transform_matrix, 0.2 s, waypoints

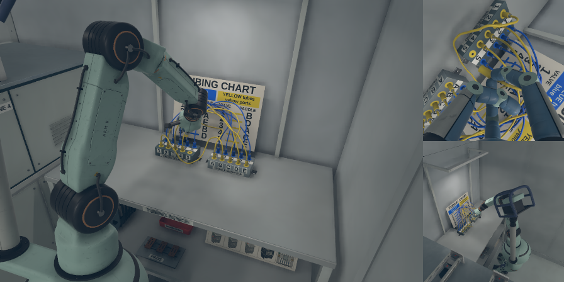R 509 -60 181, 56 35 -76, 76 15 63, 14, tips 0 28 101, 8 0 142, -10 2 143. Base. Camera -447 -423 712, 84 22 -49, 28 -96 4
matrix: -0.328 0.764 0.556 0.509 0.927 0.146 0.346 -0.060 0.183 0.629 -0.756 0.181; gripper: 0.014; thumb: 0.000 0.028 0.101; index: 0.008 0.000 0.142; middle: -0.010 0.002 0.143
base: 0.000 0.000 0.000

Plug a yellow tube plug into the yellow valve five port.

matrix: -0.340 0.677 0.653 0.523 0.931 0.145 0.335 -0.056 0.132 0.722 -0.679 0.152; gripper: 0.001; index: -0.006 -0.002 0.134; middle: 0.004 0.000 0.136
